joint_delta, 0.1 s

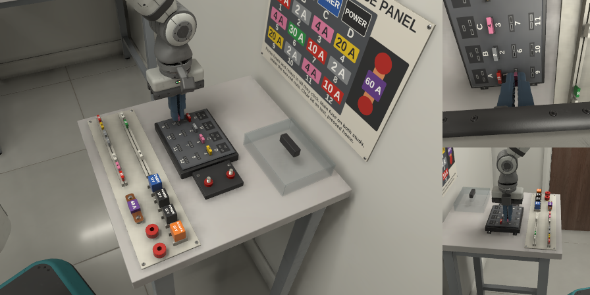R joints 11 36 109 0 35 98, 560 -96 51, 0 0 -100, -95 33 0, 4. Torso joints 485. Camera 153 -598 626, 51 46 -73, 70 -71 5

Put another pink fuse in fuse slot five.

R500512500500487500496
